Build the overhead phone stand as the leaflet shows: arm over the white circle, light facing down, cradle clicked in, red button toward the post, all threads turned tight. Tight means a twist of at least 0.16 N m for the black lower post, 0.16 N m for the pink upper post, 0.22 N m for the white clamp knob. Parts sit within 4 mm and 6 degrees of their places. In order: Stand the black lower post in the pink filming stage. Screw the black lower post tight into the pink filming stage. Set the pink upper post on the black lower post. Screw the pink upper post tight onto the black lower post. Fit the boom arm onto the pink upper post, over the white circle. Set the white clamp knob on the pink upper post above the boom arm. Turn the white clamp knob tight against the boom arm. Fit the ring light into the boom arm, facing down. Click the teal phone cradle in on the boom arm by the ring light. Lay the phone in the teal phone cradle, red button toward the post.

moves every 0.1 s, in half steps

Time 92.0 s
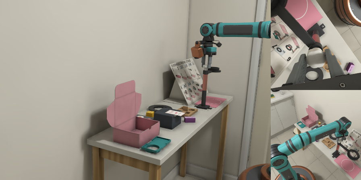C514 R613575705500600500545500411038

R503498499500642500500
R502498499500640500500
R502498498500640500500
R502498500500640500500
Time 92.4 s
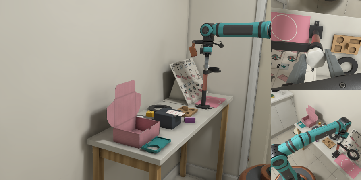C514 R613575705500600500470500405038

R502498499500642500500
R502498499500642500500
R502498499500642500500
R501498498500642500500
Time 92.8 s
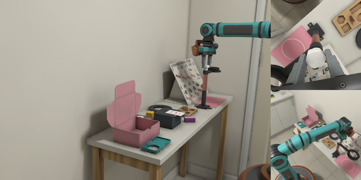C514 R613575705500600500411500454038

R501498498500640500500
R502498499500640500500
R502498500500640500500
R502498500500642500500
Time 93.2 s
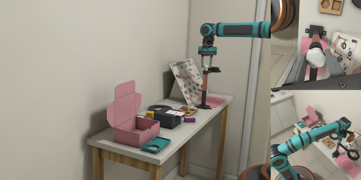C514 R613575705500600500404500529038

R502498499500642500500
R502498499502642499500
R502498499502642499500
R501498498501640498500
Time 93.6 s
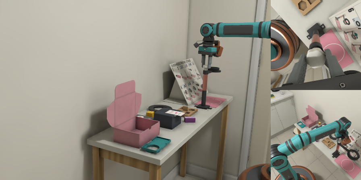C514 R613575705500600500453500588038

R503498499500640500500
R502498501500640500500
R502498500500634500500
R502498500500598500500
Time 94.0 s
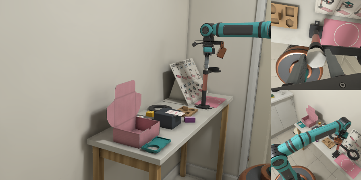C514 R613575705500600500518500598038

R502498499500556500513
hold
hold
hold
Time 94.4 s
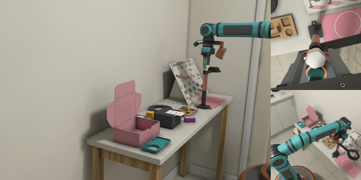C514 R613575706500600500550500587051

R502498499500494500500
R502498499500458500500
R502498499500414500500
R502498499500380500500
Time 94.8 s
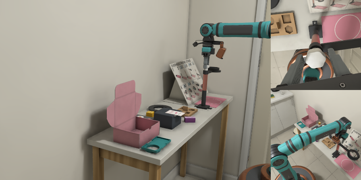C514 R613575706500600500534500594051

R501496497500364500500
R502498498500360500500
R502498498500360500500
R502498498500360502500
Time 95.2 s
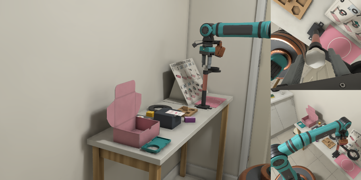C514 R613575706501600500461500592051

R503498499499360502500
R501496498502358501500
R501498499501358501500
R502498499501358502500
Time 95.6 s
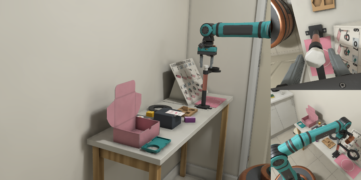C514 R613575706500600500407500538051

R502498499500360500500
R502498500500360500500
R502498498500360500500
R502498498500358500500
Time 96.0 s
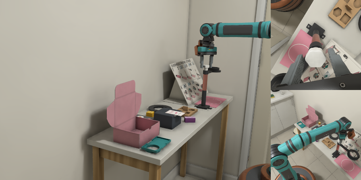C514 R613575706500600500407500462051

R503498499499358502500
R501496498499358502500
R501496499499360501500
R502498499500360500500
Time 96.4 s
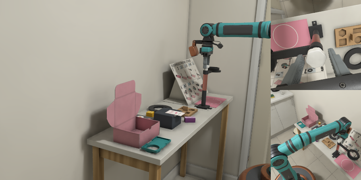C514 R613575706500600500461500408051

R502498499500360500500
R502498498500358500500
R502498498500358500500
R502498498500358500500
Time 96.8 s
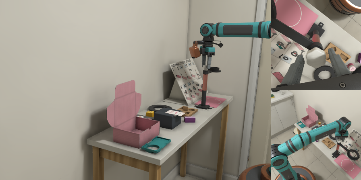C514 R613575705500600500537500407051

R503498499500360500500
R503498499500360500500
R501498499499360501500
R502498499498360501500
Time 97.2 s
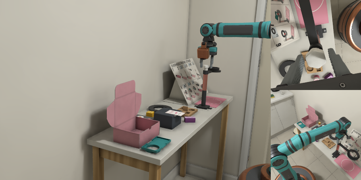C514 R613575705500600500592500460051

R502498499500358500500
R502498500500358500500
R502498498500366500500
R500496498500402500500
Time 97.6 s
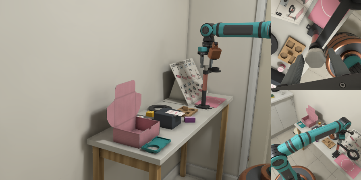C514 R613575705500600500593500535051

hold
hold
R503498499501496498482
hold
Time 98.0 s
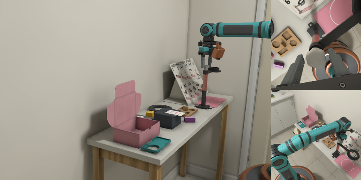C514 R613575705500600500582500557043

R503498499500500500500
hold
hold
R501498498500500500493
R501498498500500500504
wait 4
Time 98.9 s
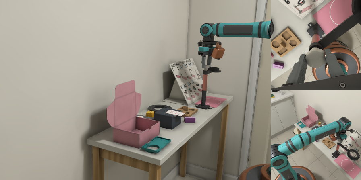C514 R613575705500600500582500557038

R503498499500542500500
R503498499500586500500
R503498499500624500500
R503498499500638500500
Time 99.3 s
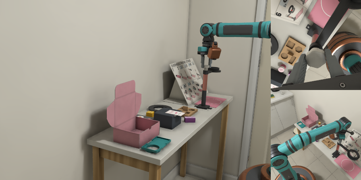C514 R613575706500600500599500516038

R502498499500640500500
R502498498500640500500
R502498498500640500500
R502498499500642500500
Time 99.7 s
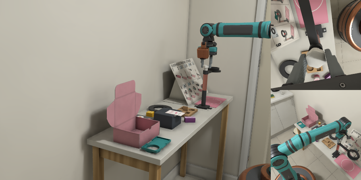C514 R613575705500600500582500442038

R502498499500642500500
R502498499500642500500
R501498498500640500500
R501498498500640500500
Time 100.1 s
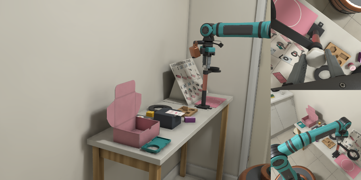C514 R613575705500600500517500402038

R502498499500640500500
R502498498500642500500
R502498500500642500500
R502498499500642500500
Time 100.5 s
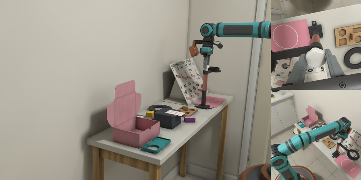C514 R613575705500600500443500418038

R502498499500642500500
R502498499500642500500
R501498498500640500500
R500498500500640500500
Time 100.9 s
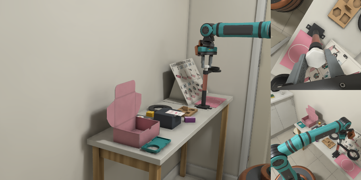C514 R613575705500600500404500472038

R502498501500640500500
R502498500500642500500
R502498500500642500500
R502498499500642500500
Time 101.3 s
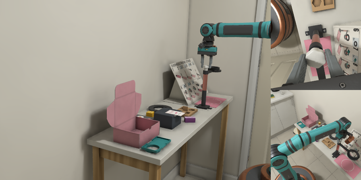C514 R613575705500600500417500556038

R502498499500642500500
R502498499500640500500
R503498500500640500500
R503498499500640500500
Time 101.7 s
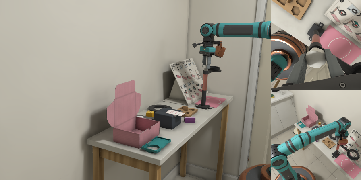C514 R613575705500600500480500598038

R503498499500642500500
R502498500500634500500
R502498500500598500500
R502498499500556500513
